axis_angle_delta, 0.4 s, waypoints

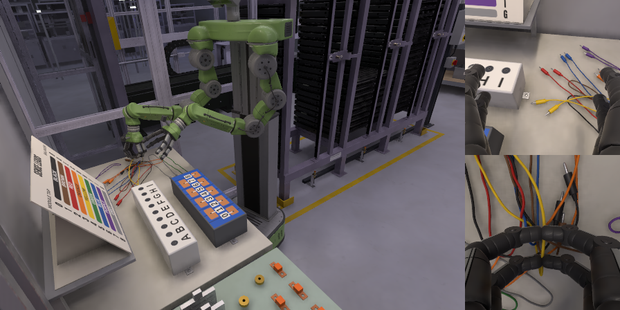R 523 -331 878, 23 8 -97, 34 -94 1, 0, tips 18 -6 131, 18 5 132, -18 6 132, -18 -8 131. L 558 -70 1029, 88 -17 -44, -19 -98 0, 126, tips 18 74 147, 18 -74 147, -18 -74 147, -18 74 147. Base. Camera 1140 932 1586, -65 -58 -49, -64 76 -6

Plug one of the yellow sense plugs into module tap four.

right position: 1.0 0.5 14.8; rotation: -0.38 -0.92 -0.05 11.0; gripper: 0.0; thumb: 0.0 0.6 -0.5; index: 0.0 -1.2 -0.7; middle: 0.0 -1.1 -0.7; ring: 0.0 1.0 -0.6
left position: 0.0 0.0 0.0; thumb: 0.0 0.0 0.0
base: 0.0 0.0 0.0
